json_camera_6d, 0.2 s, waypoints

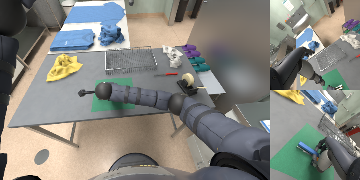R -149 35 679, 0 58 81, -11 -81 58, 3, tips 18 33 106, 18 58 108, 7 45 63, -10 43 56, -22 41 51. L -18 -323 387, 0 58 81, 10 81 -58, 96, tips 15 12 123, 21 -106 124, 4 -106 125, -13 -107 122, -28 -104 102. Base. Head -6 54. Camera 1436, 0 -58 -81
{"right": {"position": [-0.149, 0.035, 0.679], "rotation": [-0.994, 0.089, -0.058, -0.106, -0.807, 0.581], "gripper": 0.003, "thumb": [0.018, 0.033, 0.106], "index": [0.018, 0.058, 0.108], "middle": [0.007, 0.045, 0.063], "ring": [-0.010, 0.043, 0.056], "little": [-0.022, 0.041, 0.051]}, "left": {"position": [-0.018, -0.323, 0.387], "rotation": [0.995, -0.083, 0.060, 0.102, 0.807, -0.581], "gripper": 0.096, "thumb": [0.015, 0.012, 0.123], "index": [0.021, -0.106, 0.124], "middle": [0.004, -0.106, 0.125], "ring": [-0.013, -0.107, 0.122], "little": [-0.028, -0.104, 0.102]}, "base": [0.000, 0.000, 0.000], "head": [-0.102, 0.948]}

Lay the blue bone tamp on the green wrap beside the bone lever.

{"right": {"position": [-0.149, 0.037, 0.683], "rotation": [-0.993, 0.096, -0.063, -0.114, -0.806, 0.581], "gripper": 0.000, "thumb": [0.018, 0.038, 0.104], "index": [0.019, 0.051, 0.105], "middle": [0.007, 0.045, 0.062], "ring": [-0.010, 0.043, 0.056], "little": [-0.021, 0.041, 0.051]}, "left": {"position": [-0.018, -0.323, 0.387], "rotation": [0.995, -0.083, 0.060, 0.102, 0.807, -0.581], "gripper": 0.096, "thumb": [0.015, 0.012, 0.123], "index": [0.021, -0.106, 0.124], "middle": [0.004, -0.106, 0.125], "ring": [-0.013, -0.107, 0.122], "little": [-0.028, -0.104, 0.102]}, "base": [0.000, 0.000, 0.000], "head": [-0.105, 0.947]}
